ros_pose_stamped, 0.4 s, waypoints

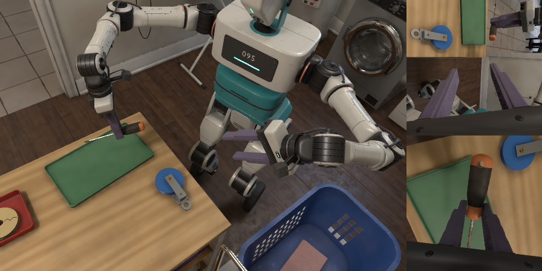R 546 -224 157, -1 24 -97, 65 74 18, 26. L 477 151 337, -1 -76 -65, -1 -65 76, 56. Base. Camera 945 313 999, -53 -29 -79, -58 81 9
right_pose: {position: {x: 0.5463, y: -0.2245, z: 0.1571}, orientation: {x: -0.342, y: -0.932, z: -0.114, w: 0.045}}
right_gripper: {position: 0.0264}
left_pose: {position: {x: 0.4770, y: 0.1513, z: 0.3373}, orientation: {x: 0.907, y: -0.004, z: -0.003, w: 0.421}}
left_gripper: {position: 0.0560}
base: {forward: 0.0000, left: 0.0000, turn_left: 0.000}

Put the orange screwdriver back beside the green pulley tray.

right_pose: {position: {x: 0.5839, y: -0.3209, z: 0.1080}, orientation: {x: -0.122, y: -0.993, z: -0.005, w: 0.002}}
right_gripper: {position: 0.0000}
left_pose: {position: {x: 0.4771, y: 0.1507, z: 0.3372}, orientation: {x: 0.907, y: -0.004, z: -0.003, w: 0.420}}
base: {forward: 0.0001, left: 0.0000, turn_left: 0.000}
